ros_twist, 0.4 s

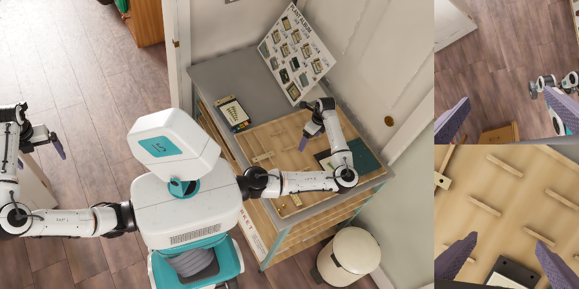R 269 -606 70, 0 1 -100, 47 -88 0, 102. L 324 432 313, 0 0 -100, 0 -100 0, 128. Base. Camera -442 99 1476, 49 -19 -85, -30 -95 4

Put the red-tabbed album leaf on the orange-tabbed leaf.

right_twist: {linear: {x: -0.174, y: -0.138, z: -0.004}, angular: {x: 0.00, y: 0.00, z: -0.65}}
right_gripper: {position: 0.102}
left_twist: {linear: {x: 0.000, y: 0.000, z: 0.000}, angular: {x: 0.00, y: 0.00, z: 0.00}}
left_gripper: {position: 0.128}
cmd_vel: {linear: {x: 0.000, y: 0.000}, angular: {z: 0.000}}
